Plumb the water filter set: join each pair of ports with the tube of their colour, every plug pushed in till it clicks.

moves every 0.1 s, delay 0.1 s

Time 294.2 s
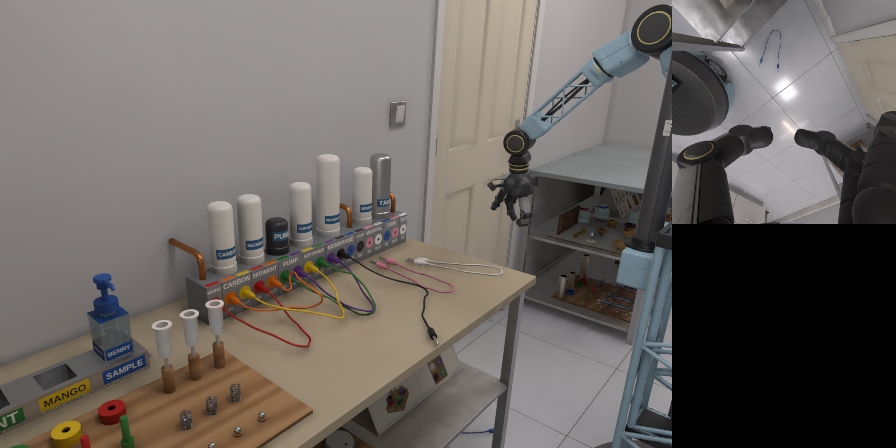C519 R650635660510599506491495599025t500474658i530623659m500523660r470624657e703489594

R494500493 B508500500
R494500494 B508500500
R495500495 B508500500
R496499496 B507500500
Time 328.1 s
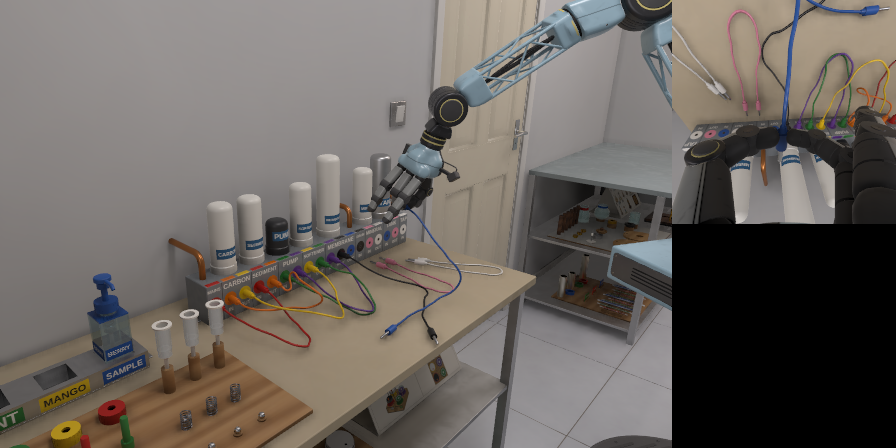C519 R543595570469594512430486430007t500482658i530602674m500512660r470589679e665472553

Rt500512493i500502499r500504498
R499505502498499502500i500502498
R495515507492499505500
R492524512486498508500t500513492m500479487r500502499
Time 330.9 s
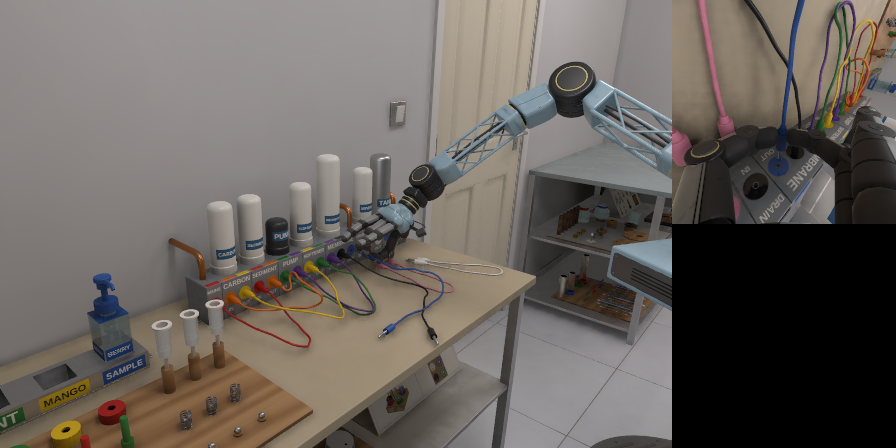C519 R522638591438568461454428448007t500482658i530602674m500512661r470592677e660524613

R498500503500501500500
R495500505
R495500505500501500500
R496500504500501500500
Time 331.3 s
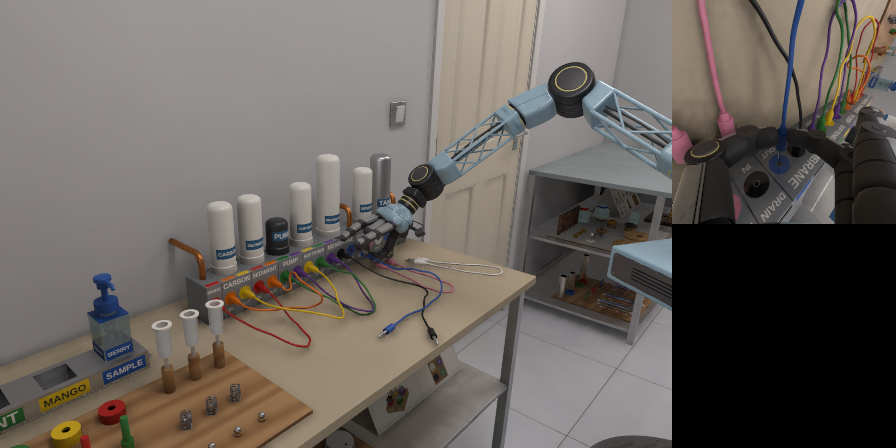C519 R521638592437568462453428449007t500482658i530605672m500512661r470593677e660525613

R496500504
R496501503500501500500
R496501503
R496501502
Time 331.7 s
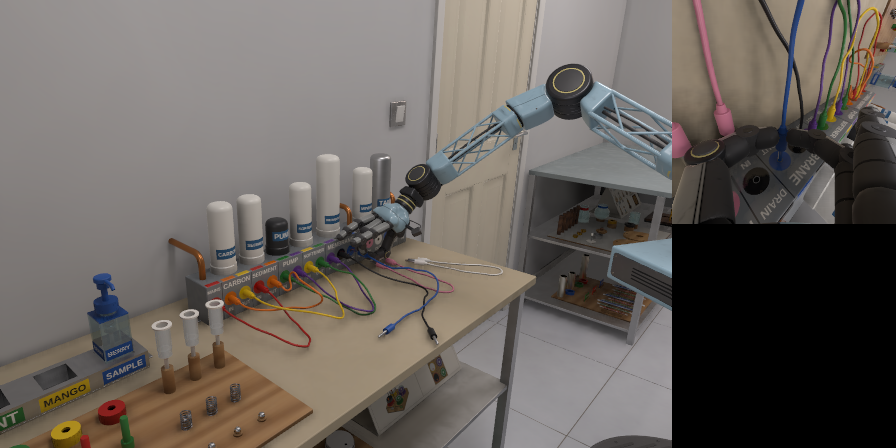C519 R519638594437568462453428449007t500482658i530605672m500512661r470593677e658526613

R495500504
R494500506
R494500507
R495500506
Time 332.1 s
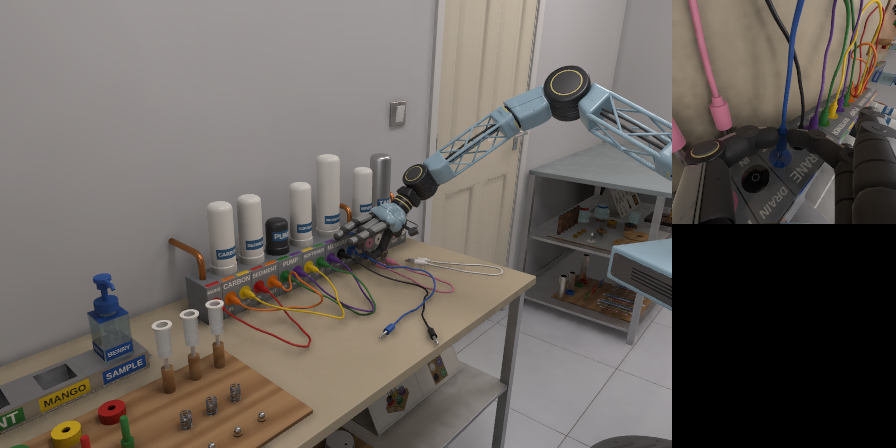C519 R517638596437568463452428449007t500482658i530605672m500512661r470593677e657527613

R495499507t500514492m500478486r500501499
R495499507t500516490m500474482
Rt500519488m500471479
R497499504t500521486m500468476
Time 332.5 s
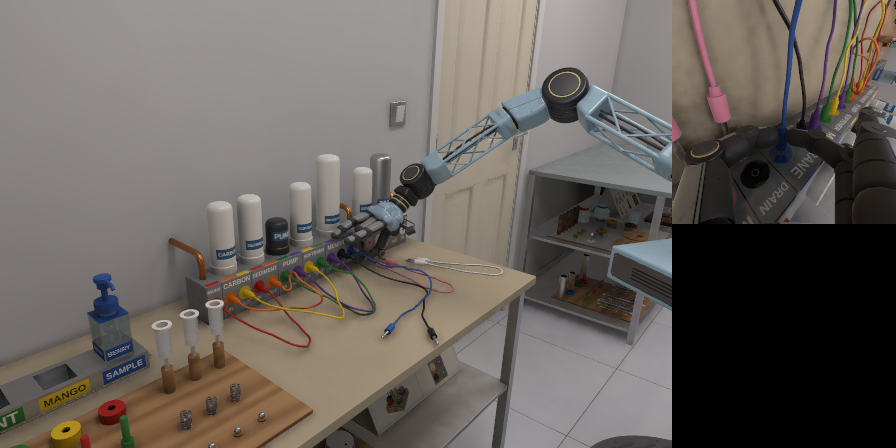C519 R515638597437568462452428449007t500482658i530605672m500512660r470594676e655528612

R496500505t500523485m500466473
R496499506t500524484m500465471
R494499507
R492499509
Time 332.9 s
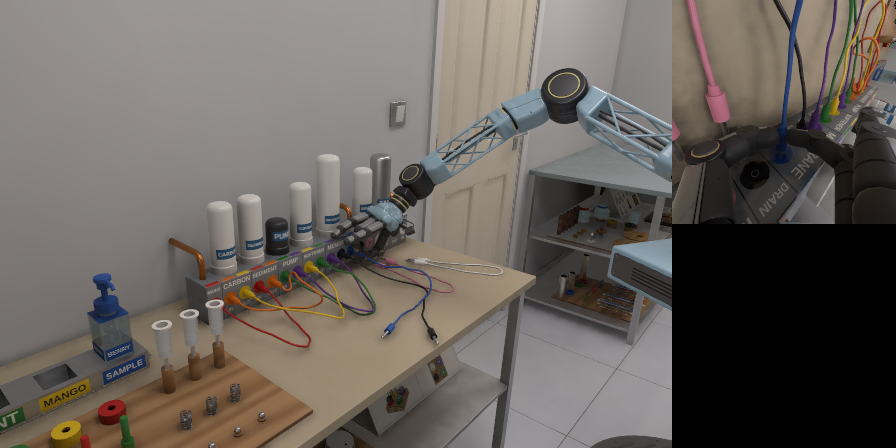C519 R515638597437568462452428449007t500482658i530605672m500512660r470594676e655529612

R491499511
R490499512
R489499513
hold
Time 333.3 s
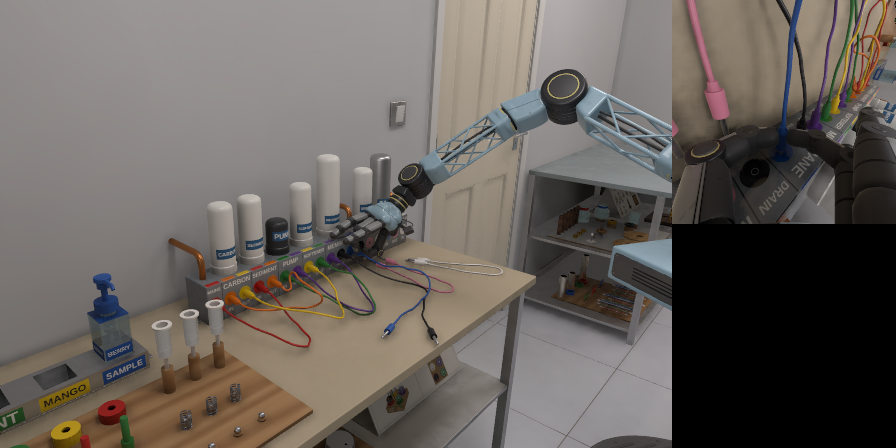C519 R514638599437568463452428450007t500482658i530605672m500512660r470594676e654529612

R496499505
R498499503
hold
hold
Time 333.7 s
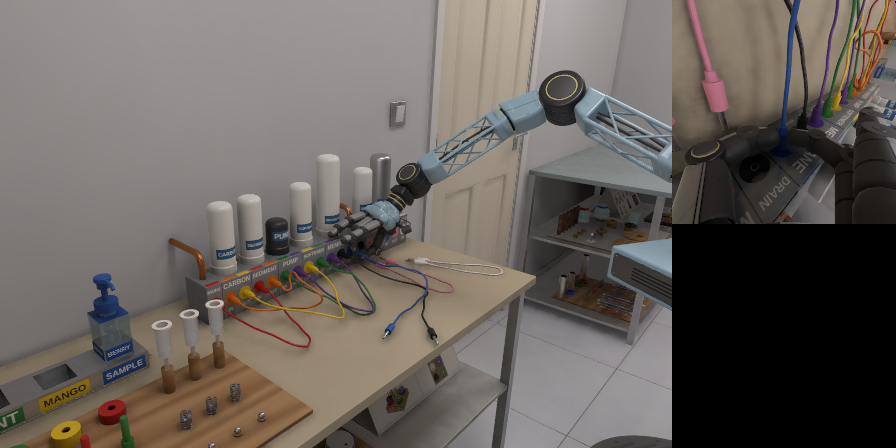C519 R513638599437568462452428449007t500482658i530605672m500512660r470594676e654530612

R500499502
R501499500t500518489m500471480
Rt500506497i500501499m500489495
R500500501t500499500i500501500m500499500
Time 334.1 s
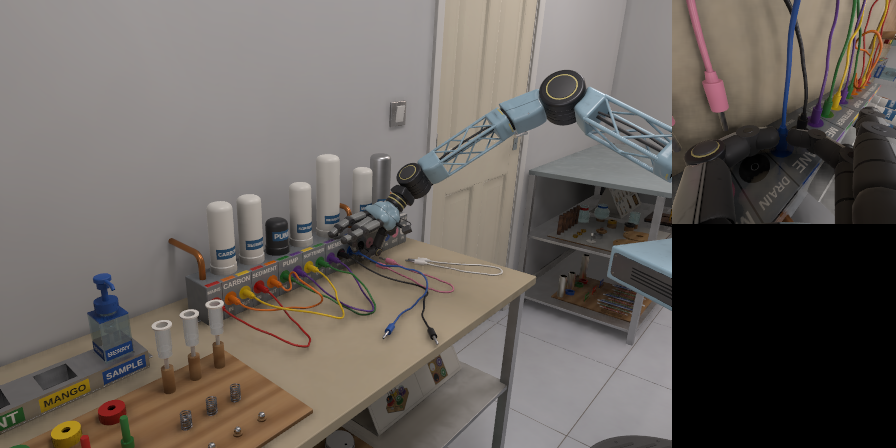C519 R513638599437568463452428449007t500482658i530605672m500512660r470594676e654530612

R499500500i500501500m500500499
Rt500499499m500500499
Rm500500499
R500498499t500497500i500501499m500502500r500502499
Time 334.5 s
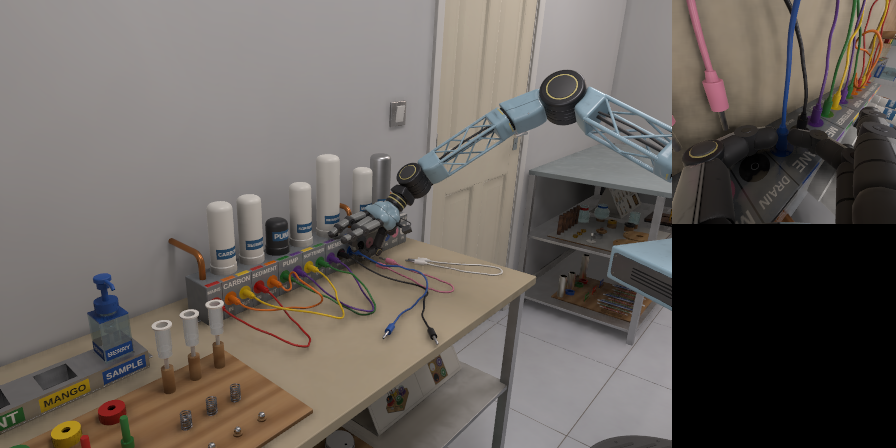C519 R513638599437568463452428449011t500480658i530605673m500514660r470594676e654529612

R503487498t500494500i500508495m500508500r500511494
R508473497501499499500t500491501i500507495m500511500r500517491
R517460495505499495500t500492500i500514490m500507500r500522487e513458484
R524455492509500491500t500497500i500511492r500517489e515448476
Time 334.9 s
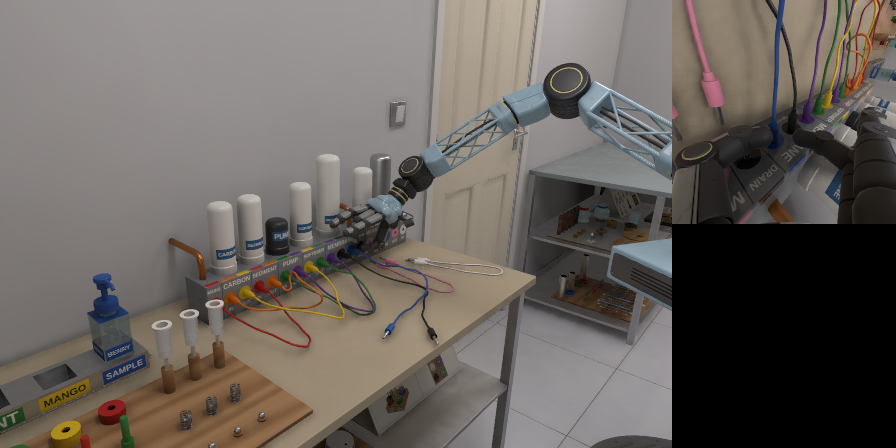C519 R515631598438569463452429448026t500473658i530607671m500523660r470608669e656525611

R525470487512499486500t500501500i500516487r500512491e502450464
R522493483514498480500t500503500e482461453
R517507480515497476500t500503500r500504497e469474450
R514507478513498475500i500505496e466487454
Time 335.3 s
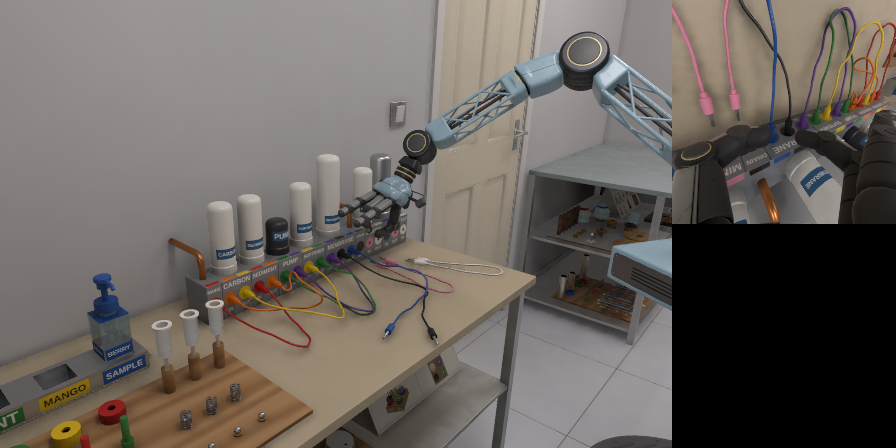C519 R525622593456586476440451437028t500473658i530619662m500524660r470623659e657506597

R513503477509499473500i500505496e463498459
R511503476506500472500t500501500i500505496r500502498
R510502473505505472500
R511500466504519476500
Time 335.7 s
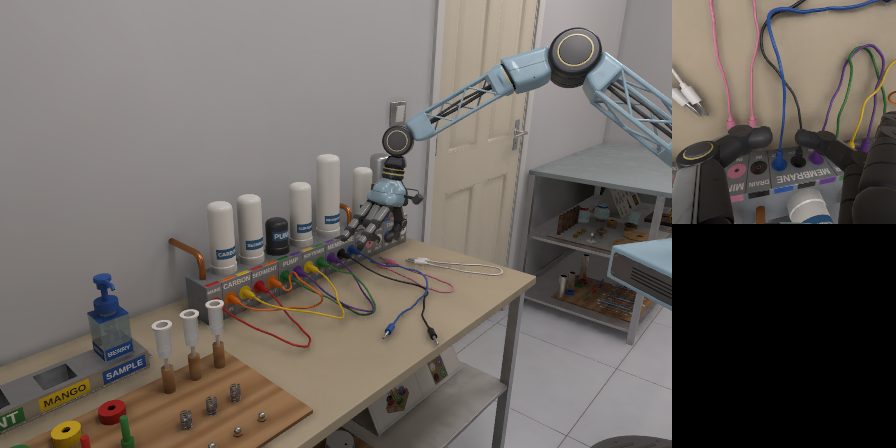C519 R531624584490599486428483432026t500474658i530624658m500524660r470623659e643503581

R512499461504531481500
R512499462505538487500
R510500465506540491500
R509500467506541494500
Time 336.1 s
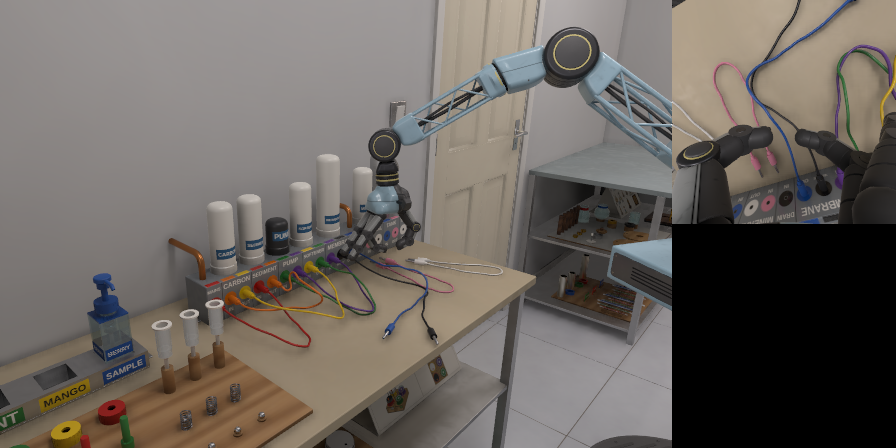C519 R537624568510599491404507472026t500474658i530625657m500524660r470623659e632503564

R509499467505541494500
R509499468504542494500
R509499467503544493500
R509500467503545494500
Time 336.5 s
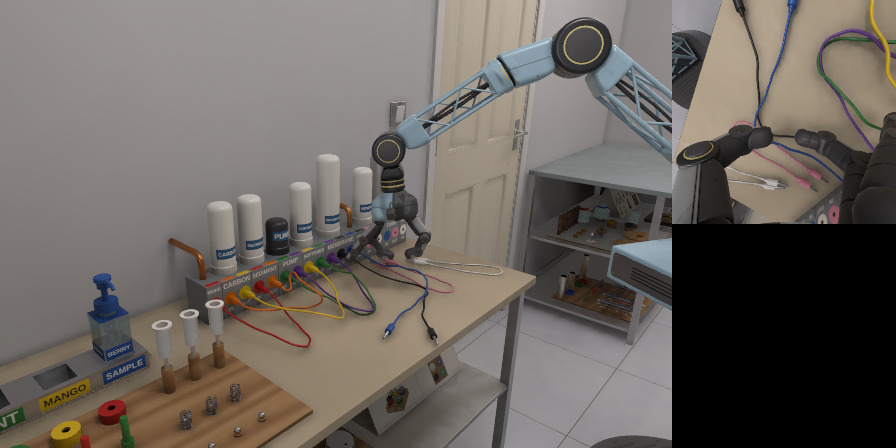C519 R540624555513599491407515533026t500474658i530625657m500524660r470623659e631498551

R508500469503545496500
R507501472504544497500
R507502475505544498500
R506503476506543498500
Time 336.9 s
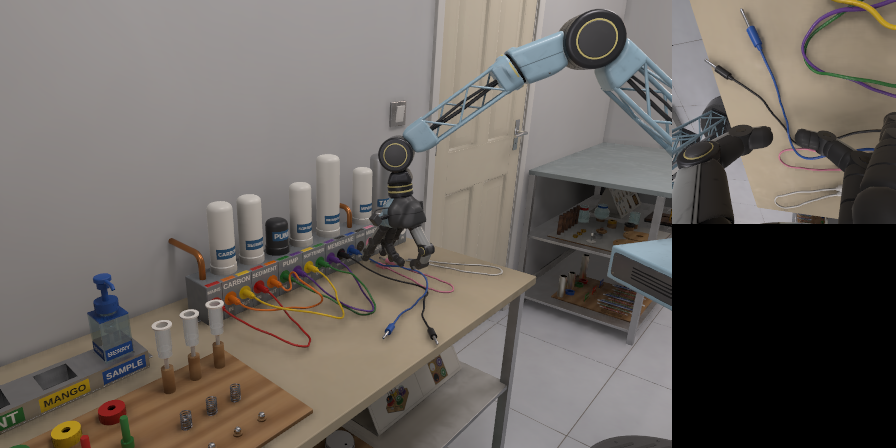C519 R544624542512599488448517584026t500474658i530625657m500524660r470623659e631494539

R506503476507542497500
R504504477506542496500
R504505477506543496500
R505505478505543495500
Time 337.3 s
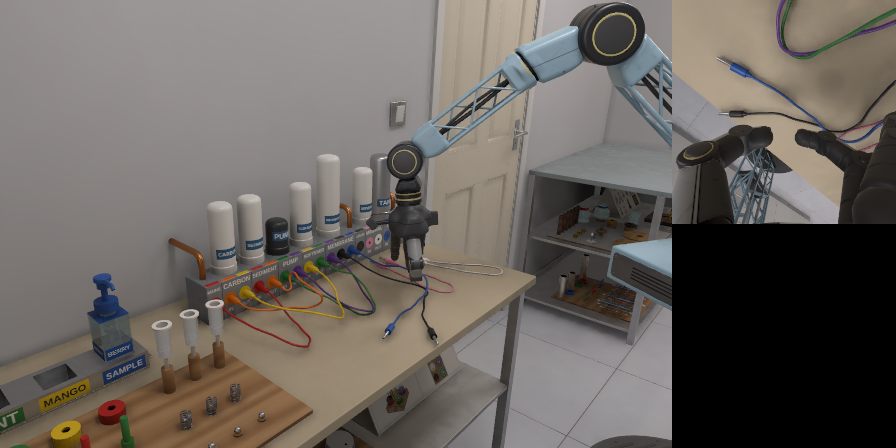C519 R545626532509599490509509599026t500474658i530625657m500524660r470623659e632491526

R506505476504544494500
R505506476503545493500
R505507474502546492500
R506510472500545493500
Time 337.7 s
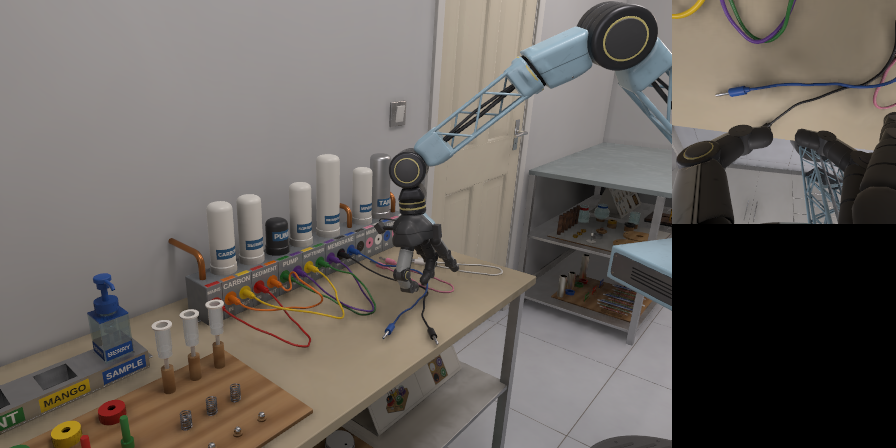C519 R548628522512599489569500573026t500474658i530625657m500524660r470623659e631491514

R509519470499541495500
R511526471500534497500
R509525475500525499500
R506518482500515500500
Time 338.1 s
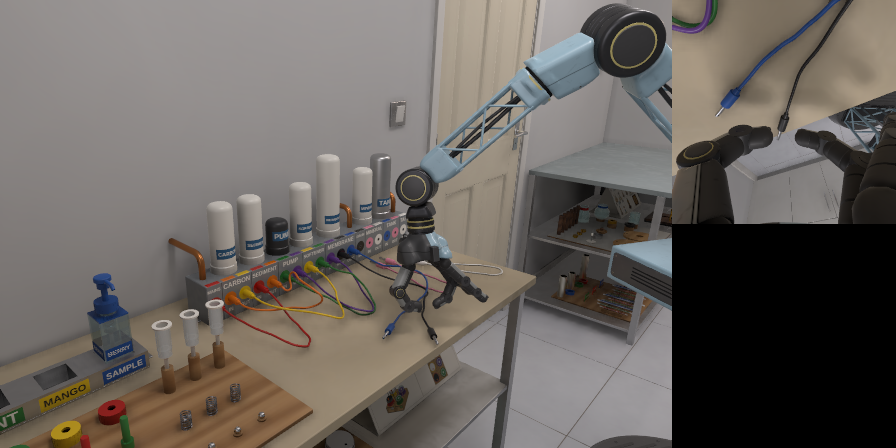C519 R551637509510598482597495525026t500474658i530625657m500524660r470623659e630494505

R504509492499507500500
hold
hold
hold
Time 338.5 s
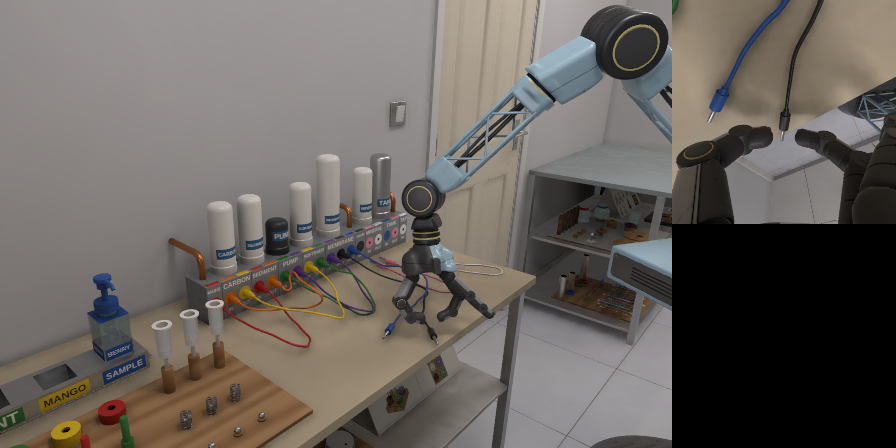C519 R552640506508598480599495515026t500474658i530625657m500524660r470623659e630494503

R501507502
R501515504
R501519504
R501517502t500501500m500498500r500502498
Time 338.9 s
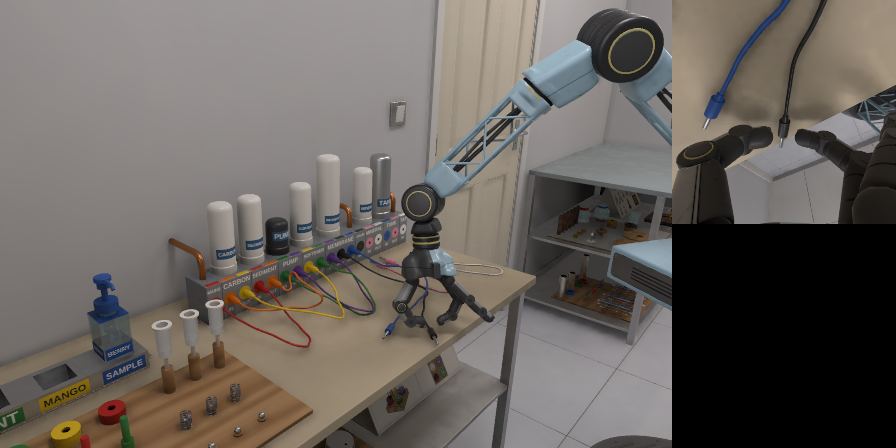C519 R553644507508598480599495515026t500474658i530625657m500524660r470623659e628496504

R501512500t500505500m500495500
R501507500m500495500
R500504500t500504500m500495500
Rt500503500m500495500
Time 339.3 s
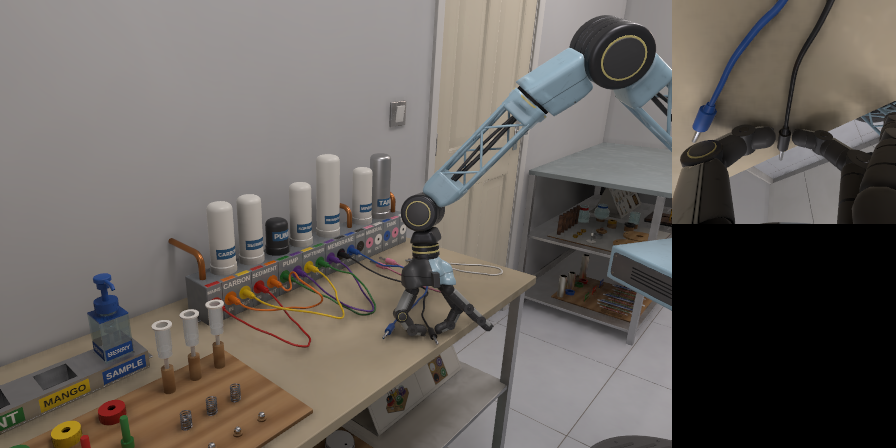C519 R553649507508598480599495515018t500478658i530625657m500519660r470622659e626499504

Rt500503500m500495500
Rt500503500m500495500
Rt500499500m500499499
Rt500507495i500496503m500486491r500500499
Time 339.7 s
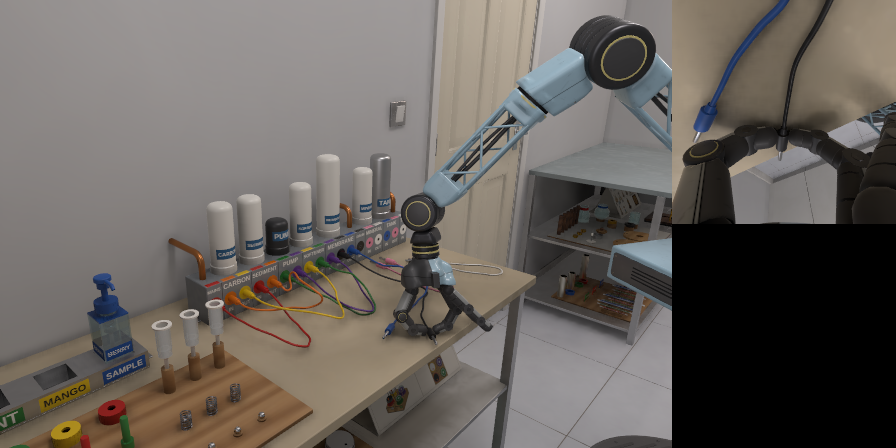C519 R553649507508598480599495515011t500480658i530625657m500515661r470622659e626499504

R501501500t500516490i500493506m500473481r500497502
Rt500522486i500493506m500466474r500494505
Ri500492506m500468476r500494504
Rt500522486i500492506m500467475r500495503
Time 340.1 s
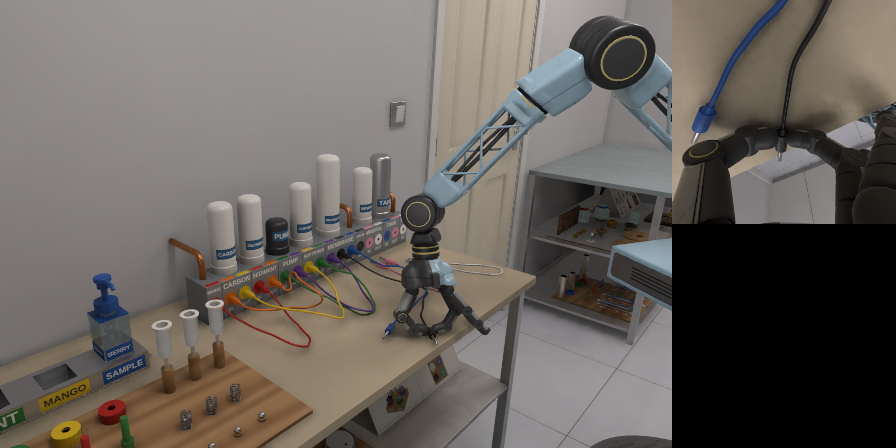C519 R553649507508598480599495515007t500482656i530618663m500512658r470614666e626499504

Rt500521487i500492506m500468477r500496503
Ri500492505
R500498501t500522486i500492505m500466475r500502499
R502486503500494501500i500492505m500466474e507492498
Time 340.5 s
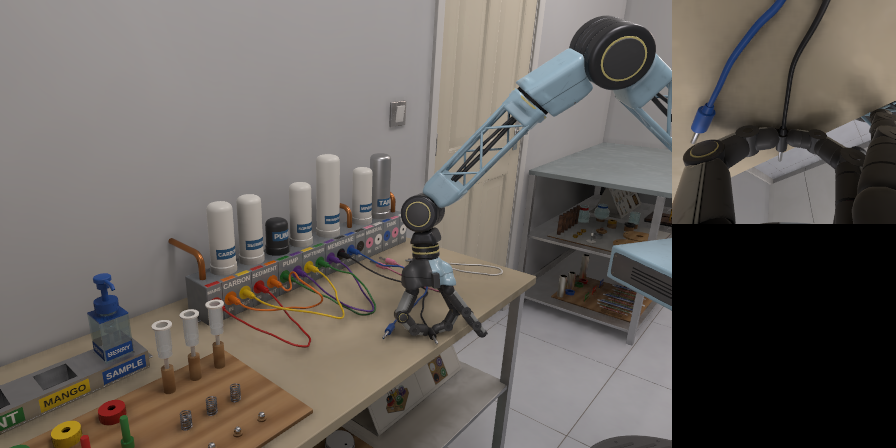C519 R553649507509598480599494515007t500482657i530614666m500513659r470608671e625499504

R505473507501486501500i500492505
R511470512501472502500i500492505
R516476518501461502500i500492505
R518483521501455502500i500492504
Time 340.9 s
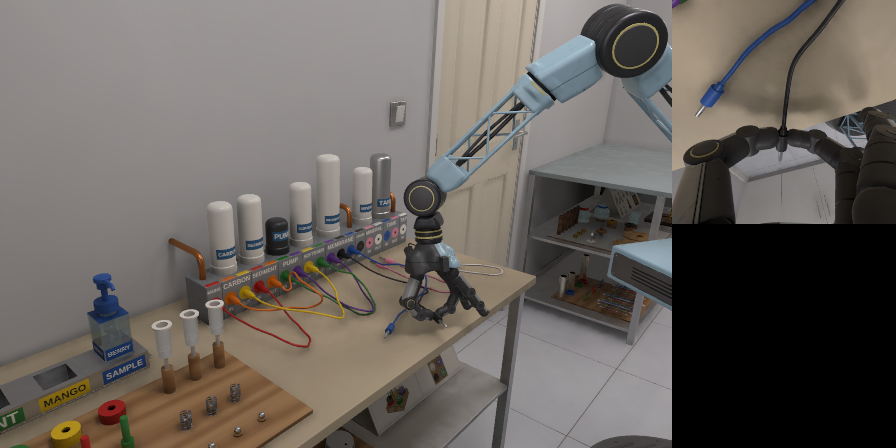C519 R556640511512598484590496543007t500482657i530604672m500513659r470608670e630494504

R519486521501454502500
R519488521500453502500i500496502
R519489522500453501500i500497501
R518489522500453501500
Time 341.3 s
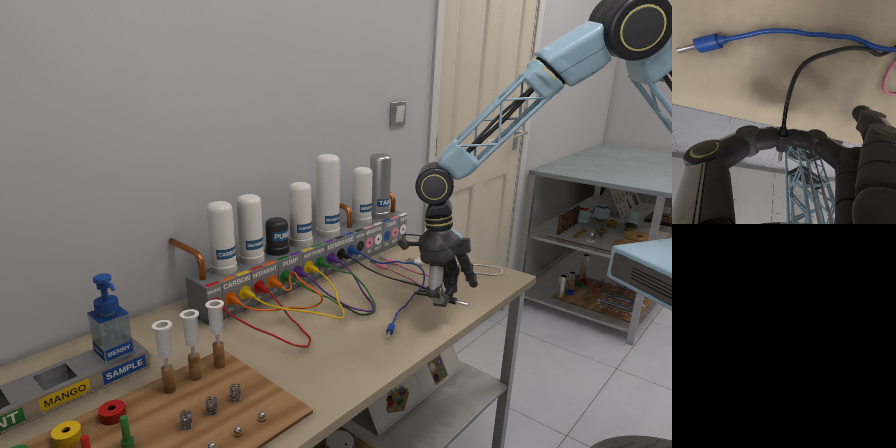C519 R564634520515599495543498590007t500482657i530597675m500513659r470608670e636487511

R517488522499454502500
R514490527499455502500
R509492532500455501500
R504494536501456501500
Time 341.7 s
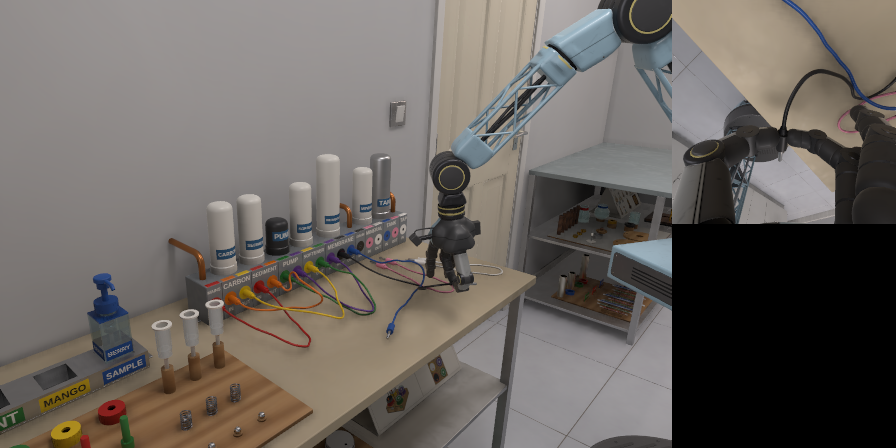C519 R571630531513599504477499597007t500482657i530595676m500513659r470608670e643481519

R501495538501458502500
R499496540500459503500
R499496539500459502500
R500496539500460502500
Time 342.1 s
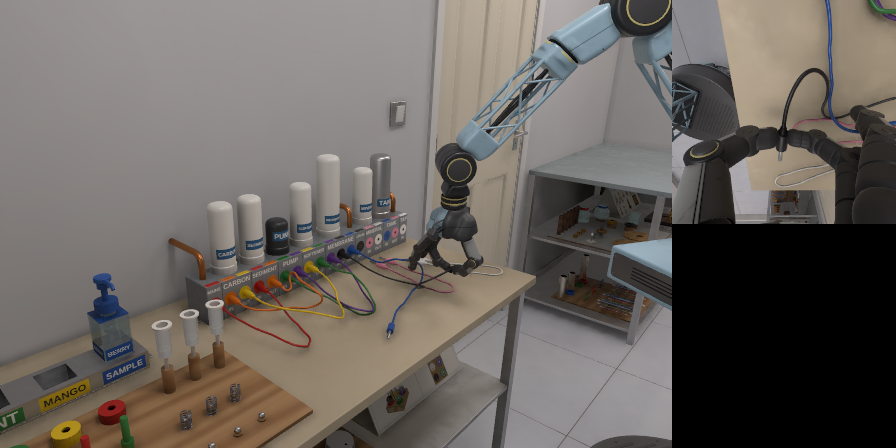C519 R571628548505599510424497565007t500482657i530595676m500513659r470608670e648478529

R500496537499461502500
R499497536499463503500
R498498534499464503500
R493498532500465504500
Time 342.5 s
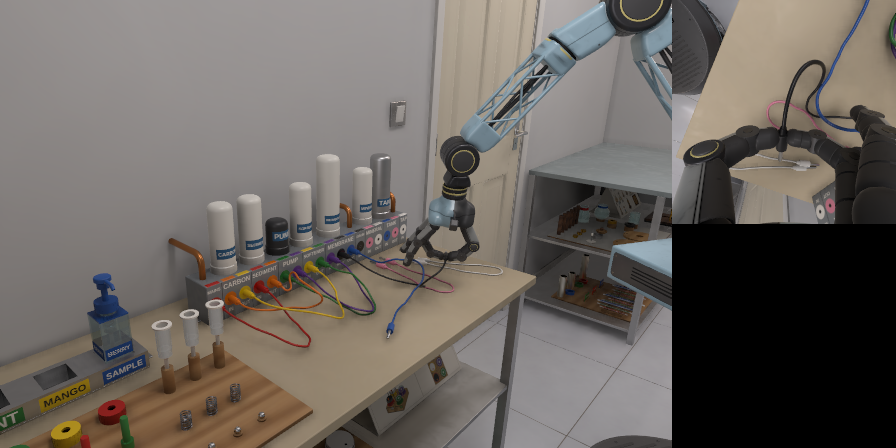C519 R570627563495599509401494514007t500482657i530595676m500513659r470608670e653476543

R484500530501466507500
R476502527501468510500
R471503523501471513500
R468502520500474514500e506514538
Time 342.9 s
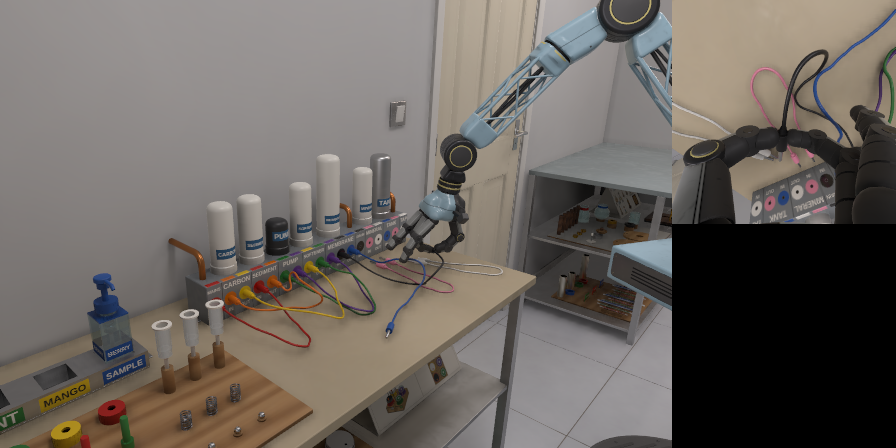C519 R562627575481598505408484465007t500482657i530595676m500513659r470608670e657478558

R468499518497478514500e507517541
R469496518495481513500e510520547
R471494519493482513500e512525553
R472497519491486513500e514532558
